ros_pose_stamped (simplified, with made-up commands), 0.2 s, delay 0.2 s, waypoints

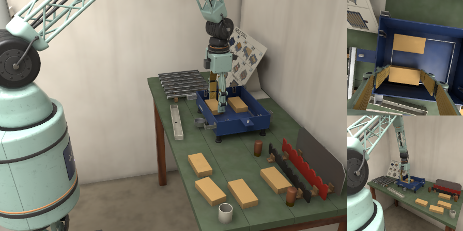R 744 349 83, 0 0 -100, 6 -100 0, 109. Base. Camera 337 -987 795, 13 86 -49, 99 -17 -3
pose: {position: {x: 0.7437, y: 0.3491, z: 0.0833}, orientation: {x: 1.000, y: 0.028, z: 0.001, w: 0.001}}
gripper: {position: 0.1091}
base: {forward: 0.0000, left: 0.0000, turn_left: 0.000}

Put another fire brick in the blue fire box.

pose: {position: {x: 0.7434, y: 0.3493, z: 0.0807}, orientation: {x: 1.000, y: 0.028, z: 0.000, w: 0.001}}
gripper: {position: 0.1003}
base: {forward: -0.0001, left: -0.0001, turn_left: 0.000}
